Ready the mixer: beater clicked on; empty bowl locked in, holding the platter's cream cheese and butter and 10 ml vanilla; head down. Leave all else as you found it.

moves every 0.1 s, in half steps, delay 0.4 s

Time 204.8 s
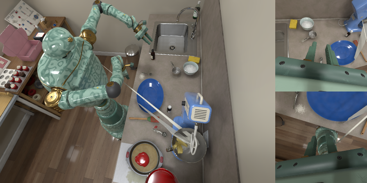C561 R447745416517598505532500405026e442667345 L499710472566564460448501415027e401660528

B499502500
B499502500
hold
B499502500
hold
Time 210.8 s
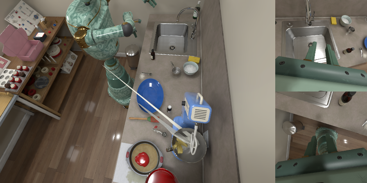C561 R463745534517598505531500405026e458667463 L515710590566564460448501415035e417660646

R541496458500548510500 L464550414489514486500
R536498465500544510500 L466546420490512487500
R537502466502546509503 L466546420489512488508
R542504466502550506500 L466550415487514487500
R546506468502554506507 L464552410486514485508
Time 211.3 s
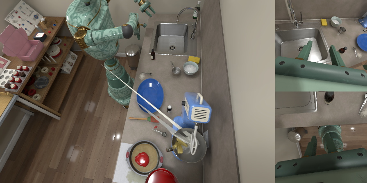C561 R474744523508600501489502401026e458665456 L507723569567552448439499421051e422668646

R547510469501556504500 L461554409486514485500e532580473
R545512473500558503504 L461554409488514484508
R546514478501558502500 L461556406487514483500
R547516479501558502505 L462562411486514485507
R545518480502556499500 L466566423489512488500
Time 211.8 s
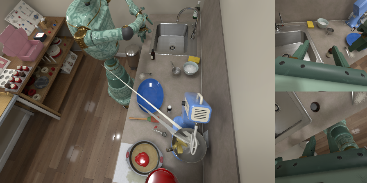C561 R485746514501600500445501417033e458665452 L498737547566537434430498429067e431686641

R547518482500556497504 L475574444493508490500
R545518483500556500500 L484580469
R535514486500544500500 L495586486499502498500
L501592492e502542460
L507596490502502499500
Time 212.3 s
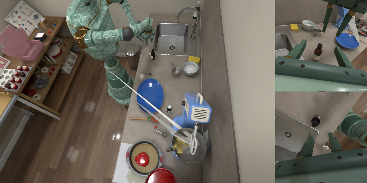C561 R498750509500600500410500456046e458669454 L489754526562522424423499437082e431712628

R500498500 L510592487
L509570488
R500498500500500500500 L504534495
hold
hold
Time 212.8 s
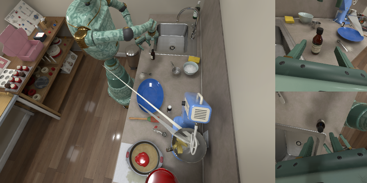C561 R502752507500600500403500474046e458671456 L490779522561521423422500438082e432724616

L500498500
L513506487500500500497
L537516469
L550522457
L549522455
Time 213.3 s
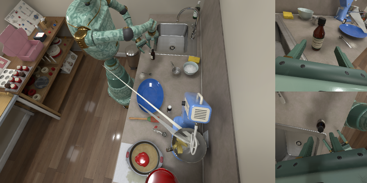C561 R502752507500600500403500474046e458671456 L491783522561521424422500438082e433726614

L543518457
L538512458
L534510459500500500497
L534510459500498500497
L526508468
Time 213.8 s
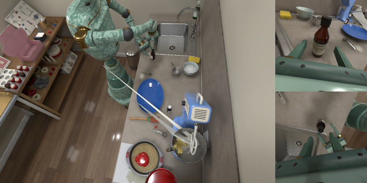C561 R502752507500600500403500474046e458671456 L502788511561521423422500438079e440730601

L511504484
hold
hold
hold
hold
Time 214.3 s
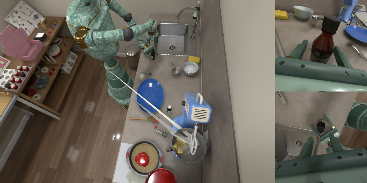C561 R502752507500600500403500474046e458671456 L509791503561521424422500437076e445731589

hold
L500500500500500500491
hold
L499498498500500500491
hold
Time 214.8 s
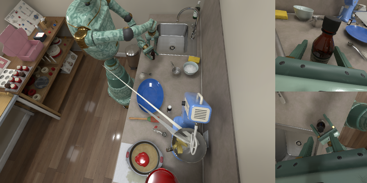C561 R502752507500600500403500474046e458671456 L509791503561521424422500437076e445731589

L500500500500500500491
L498500501
L498498501500500500491
hold
L500498500500500500491
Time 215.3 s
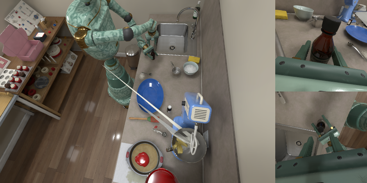C561 R502752507500600500403500474046e458671456 L509791503561521424422500437050e445731589

hold
hold
hold
R500526503
R500552507500500500497
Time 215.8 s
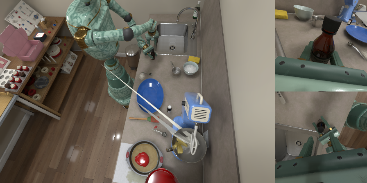C561 R502752507500600500403500474046e458671456 L509791503561521424422500437044e445731590

R499564508
R500560507
R501554504
R500548503
R500542500
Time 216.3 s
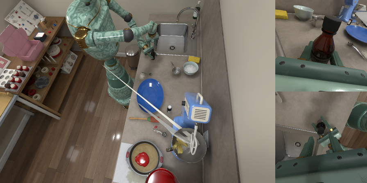C561 R502761508499600500403499474043e457677459 L509791503561521424422500437044e445731589

R500536500500500497500
R500520500
R500506500
hold
hold
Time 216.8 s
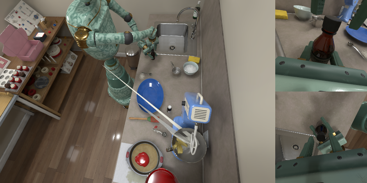C561 R503774509500600500403500474043e455687464 L509791503561521424422500437044e445731589

R498498501500500500460
R498498501500500500460
R498498501500500500475
hold
hold
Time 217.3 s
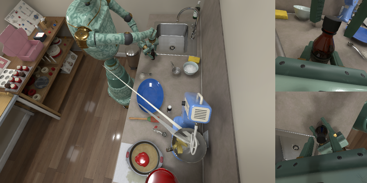C561 R503775509501600500403500474025e455688464 L509791503561521424422500437044e445731589

hold
R500500500500456500500
R498498501500412500500
R497498500498390501500e498504497
R497498500498386501500
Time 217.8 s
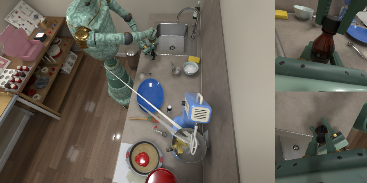C561 R503774509500600500403500474023e455688464 L509791503561521424422500437044e445731590

R500498500500388500500
R500498500500390500500
R497498500497390500500
R497498500497390500500e498502501
R498498501497388500500
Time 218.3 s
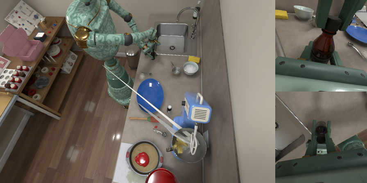C561 R503774509500600501461501408023e454690463 L509791503561521424422500437044e445731589

R500498500499390498500 L500500500
R500498500499390498500
R499498498499390498500
R500498500499390498500e500502500
R500498500498390497500
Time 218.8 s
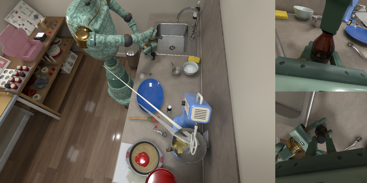C561 R503774509500600501557501418023e454692463 L509790503561520424422500437044e445731589

R500498500498390497500
R500498500499390498500
R502498499499390498500
R500498500499390498500e499500498
R500498500500390497500
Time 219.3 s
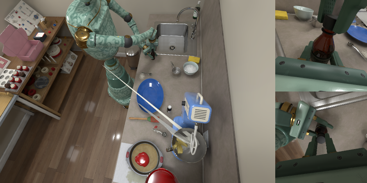C561 R502774509500600500600500504023e453694462 L509791503562520424422501437044e445731589

R501496502500390497500
R500496500500390497500
R501498502500390497500
R501498502500390497500e502498496
R501496502499390498500
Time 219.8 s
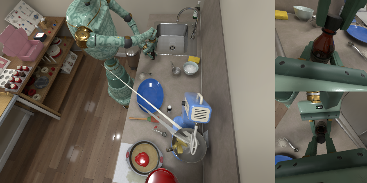C561 R502774509499600500550500587023e453695462 L509791503562521424422501437044e445731589

R500496500499388498500
R500498500502396499500
R499500498500434500500
R498500501500476500500
hold
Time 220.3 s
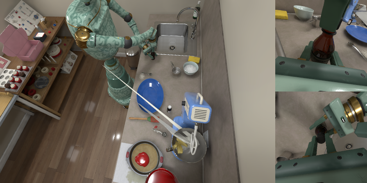C561 R503773509500600499453501588023e452696462 L509791503561521424422500437044e445731589

hold
R500486500
R499474498
R495468496
R491466492
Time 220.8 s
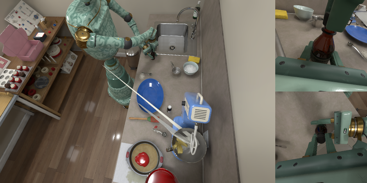C561 R503774509500600500430500571023e452697462 L509791503561521424422499437044e445731589

R485464487
R481466482e510476457
R486478485
hold
R497500500
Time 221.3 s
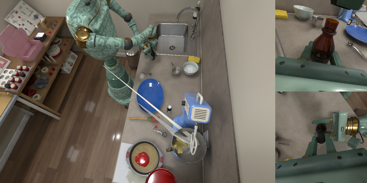C561 R501766508501600500430500571023e454693455 L509791503561521424422500437044e445731589

hold
R499500498500504500500
R500502480500528500500
R498506461500554500500
R498508451501568502500
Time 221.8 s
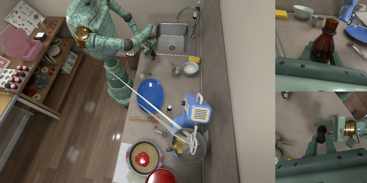C561 R499763506500600500430500571023e455691451 L509791503561521424422500437044e445731589

R500508450501570502500
R500510450500572500500
R497512450500574500500
R498518454500568500500e495494464
R500526457500558500500
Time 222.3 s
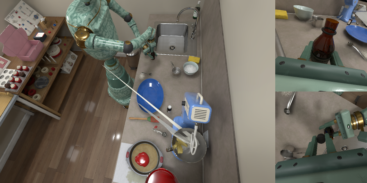C561 R499765496500600500469500595023e455690443 L509791503561521424422500437044e445731589

R500536467500546500500
R499544476500536500500
R499554486500522500500
R498564491500512500500
R500576497
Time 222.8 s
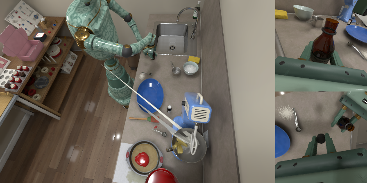C561 R499771485500600500525500597023e453691435 L509791503561521424422500437044e445731589

R500584500
R500588503500500497500
R501582502
R501564502
R500544500
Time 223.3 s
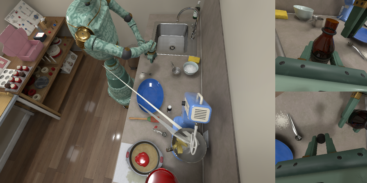C561 R499789483499600500536500593023e450702441 L509791503561521424422500437044e445731590

R500522500
hold
hold
R498500501500500500521
hold
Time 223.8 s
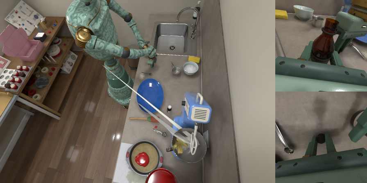C561 R499804483500600500536500593023e446711452 L509791503561521424422500437044e445731589

hold
R499500498
R499494498
R500466500
R499438498500500497500e519460440
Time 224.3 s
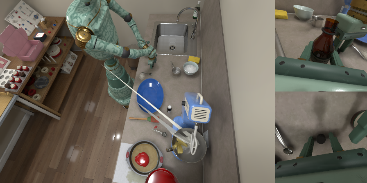C561 R499804483500600500536500593044e446711452 L509791503561521424422500437044e445731589

R490434487496500488497
R477446477490500477500
R466462468486500465497
R458472462483500458495
R456476458482500453500
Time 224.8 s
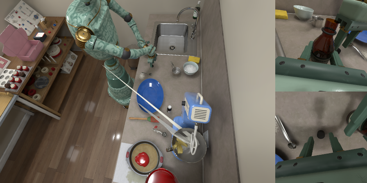C561 R498795482504600499536500593043e449704441 L509791503561521424422500437044e445731589

R456476458482500453497
R457476460481502452500
R457476460481502452496
R456474458482500451500
R458472462482500453500
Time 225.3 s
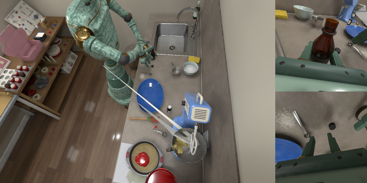C561 R488786472541590484536500593033e446699423 L509791503561521424422500437044e445731589

R472482476487500470500
hold
hold
R501500502500500500500
hold
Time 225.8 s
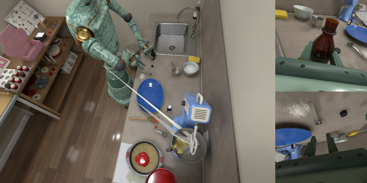C561 R478780463571565473536500593029e439706416 L509791503561521424422500437044e445731589

hold
R506526495
R514554492
R516566491
R514562492
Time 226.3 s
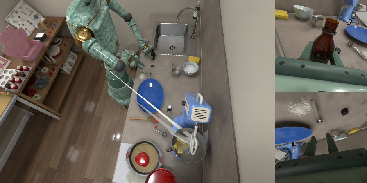C561 R478780463572564473536500593029e438707416 L509791503561521424422500437044e445731589

R508556494e485532517
R502550499
R500544500
R500534500
R498520501
